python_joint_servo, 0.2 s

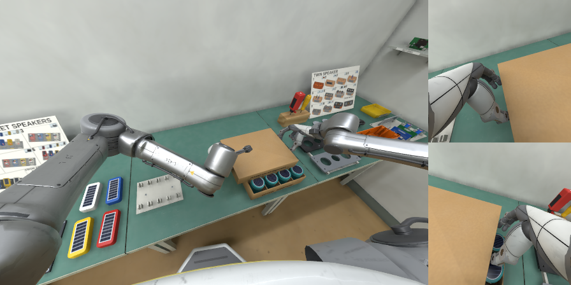R joints 15 91 -39 123 60 -31 56, 536 -408 136, -4 33 -94, 100 3 -3, 68, tips 12 9 134, 25 93 136, 7 93 135, -11 43 71. L joints 76 21 -94 126 30 -97 148, 485 -113 135, 8 -33 -94, -95 -32 3, 68, tips 12 -9 134, 25 -93 135, 7 -93 135, -11 -43 71. Torso joints 734. Base. Camera 133 -14 651, 66 -9 -74, -14 -99 0
right.servo_j([0.270, 1.582, -0.689, 2.148, 1.051, -0.542, 0.978])
right.gripper.move(0.068)
right.move_thumb(0.012, 0.009, 0.134)
right.move_index(0.025, 0.093, 0.136)
right.move_middle(0.007, 0.093, 0.135)
right.move_ring(-0.011, 0.043, 0.071)
left.servo_j([1.318, 0.373, -1.646, 2.193, 0.531, -1.698, 2.590])
left.gripper.move(0.068)
left.move_thumb(0.012, -0.009, 0.134)
left.move_index(0.025, -0.093, 0.135)
left.move_middle(0.007, -0.093, 0.135)
left.move_ring(-0.011, -0.043, 0.071)
torso.move(0.734)
base.move(0.000, 0.000, 0.000)

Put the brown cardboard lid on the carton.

right.servo_j([0.207, 1.690, -0.705, 2.137, 1.171, -0.405, 0.871])
right.gripper.move(0.065)
right.move_thumb(0.012, 0.010, 0.134)
right.move_index(0.029, 0.090, 0.136)
left.servo_j([1.322, 0.256, -1.638, 2.142, 0.543, -1.743, 2.618])
left.gripper.move(0.066)
left.move_index(0.028, -0.090, 0.135)
